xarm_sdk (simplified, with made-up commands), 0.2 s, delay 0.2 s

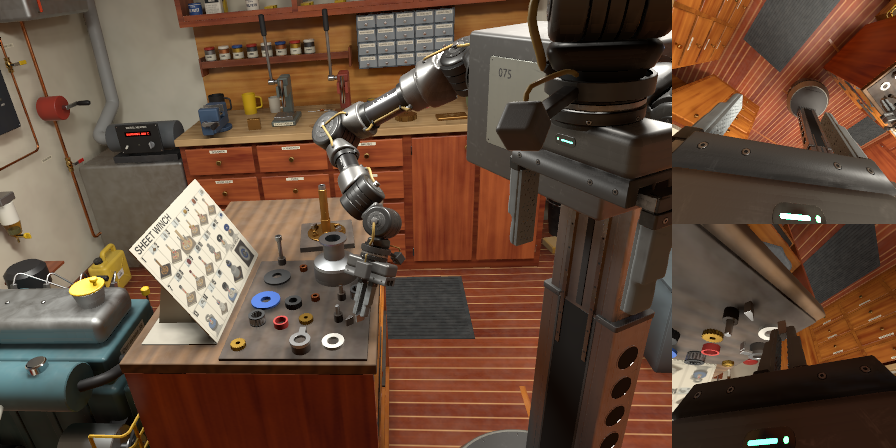R 401 -187 70, 44 24 -87, -50 87 0, 10. L 467 429 542, 0 0 -100, 0 -100 0, 110. Base. Camera 772 694 771, -31 -84 -44, -92 39 -9
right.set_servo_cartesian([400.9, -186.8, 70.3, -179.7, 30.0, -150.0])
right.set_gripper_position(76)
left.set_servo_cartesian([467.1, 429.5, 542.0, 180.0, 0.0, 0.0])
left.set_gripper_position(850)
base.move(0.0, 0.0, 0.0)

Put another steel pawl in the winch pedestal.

right.set_servo_cartesian([376.1, -266.8, 129.3, -179.6, 29.9, -138.3])
right.set_gripper_position(46)
left.set_servo_cartesian([466.4, 428.5, 542.8, 180.0, 0.0, 0.0])
